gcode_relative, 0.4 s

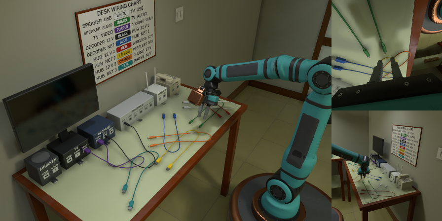R 419 -317 69, 27 32 -91, -75 66 1, 22. Base. Camera 723 928 915, -8 -84 -54, -100 9 0

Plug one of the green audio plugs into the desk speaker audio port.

G91 G1 X-0.5 Y-4.0 Z-35.4 A7.6 B-6.2 C1.1 S22.1
